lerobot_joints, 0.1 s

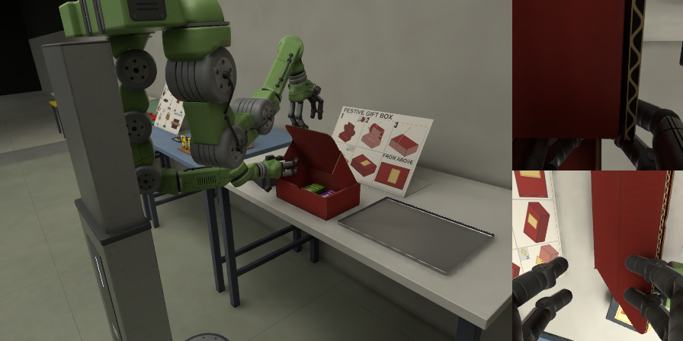R joints -25 11 77 37 118 140 -32, 586 5 301, 31 0 -95, -95 0 -31, 54, tips 18 -35 146, 18 34 147, -18 35 147, -18 -35 147. L joints -22 -12 1 100 99 24 159, 585 89 118, 99 -3 -11, 3 100 2, 0, tips 18 8 145, 18 -5 145, -18 -5 146, -18 7 146. Torso joints 738. Base. Camera -281 -884 598, 54 76 -36, 80 -60 -7
{"right_j1.pos": -25.2, "right_j2.pos": 11.4, "right_j3.pos": 77.3, "right_j4.pos": 37.1, "right_j5.pos": 118.2, "right_j6.pos": 140.1, "right_j7.pos": -32.3, "right_grip.pos": 43, "right_thumb_x.pos": 18.3, "right_thumb_y.pos": -35.3, "right_thumb_z.pos": 146.0, "right_index_x.pos": 18.4, "right_index_y.pos": 34.5, "right_index_z.pos": 146.6, "right_middle_x.pos": -18.4, "right_middle_y.pos": 34.6, "right_middle_z.pos": 146.7, "right_ring_x.pos": -18.4, "right_ring_y.pos": -34.8, "right_ring_z.pos": 146.7, "left_j1.pos": -21.9, "left_j2.pos": -11.9, "left_j3.pos": 0.9, "left_j4.pos": 100.1, "left_j5.pos": 99.0, "left_j6.pos": 24.5, "left_j7.pos": 158.8, "left_grip.pos": 0, "left_thumb_x.pos": 18.2, "left_thumb_y.pos": 7.6, "left_thumb_z.pos": 145.3, "left_index_x.pos": 18.4, "left_index_y.pos": -5.0, "left_index_z.pos": 144.9, "left_middle_x.pos": -18.4, "left_middle_y.pos": -5.3, "left_middle_z.pos": 145.5, "left_ring_x.pos": -18.4, "left_ring_y.pos": 7.3, "left_ring_z.pos": 146.0, "t1.pos": 737.9, "forward.pos": 0.0, "left.pos": 0.0, "turn_left.pos": 0.0}

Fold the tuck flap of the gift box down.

{"right_j1.pos": -26.1, "right_j2.pos": 5.9, "right_j3.pos": 79.4, "right_j4.pos": 40.6, "right_j5.pos": 117.8, "right_j6.pos": 139.9, "right_j7.pos": -31.6, "right_grip.pos": 43, "right_thumb_x.pos": 18.3, "right_thumb_y.pos": -35.3, "right_thumb_z.pos": 146.0, "right_index_x.pos": 18.4, "right_index_y.pos": 34.5, "right_index_z.pos": 146.9, "right_middle_x.pos": -18.4, "right_middle_y.pos": 34.9, "right_middle_z.pos": 146.7, "right_ring_x.pos": -18.4, "right_ring_y.pos": -34.9, "right_ring_z.pos": 147.2, "left_j1.pos": -21.9, "left_j2.pos": -11.8, "left_j3.pos": 0.8, "left_j4.pos": 100.1, "left_j5.pos": 98.9, "left_j6.pos": 24.4, "left_j7.pos": 159.1, "left_grip.pos": 0, "left_thumb_x.pos": 18.3, "left_thumb_y.pos": -12.2, "left_thumb_z.pos": 133.6, "left_index_x.pos": 18.4, "left_index_y.pos": 21.9, "left_index_z.pos": 128.2, "left_middle_x.pos": -18.4, "left_middle_y.pos": 23.5, "left_middle_z.pos": 127.0, "left_ring_x.pos": -18.4, "left_ring_y.pos": -23.4, "left_ring_z.pos": 126.9, "t1.pos": 737.9, "forward.pos": 0.1, "left.pos": -0.1, "turn_left.pos": 0.0}
